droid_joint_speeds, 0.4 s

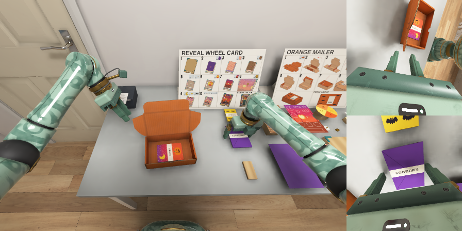R joints 41 38 -40 87 86 -114 62, 494 -298 25, 0 0 -100, 8 -100 0, 105. L joints 53 30 -33 86 130 -136 10, 495 179 170, -21 -46 -87, -95 -11 29, 30. Torso joints 312. Base. Head 0 51. Camera 152 0 592, 63 0 -78, 0 -100 0

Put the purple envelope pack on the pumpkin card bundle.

[0.00, 0.00, 0.00, -0.01, 0.00, 0.01, -0.01, 0.33, 0.00, 0.00, 0.00, 0.00, 0.00, 0.00, 0.00, 0.72, 0.000, 0.000, 0.000, 0.000, 0.00, 0.00]
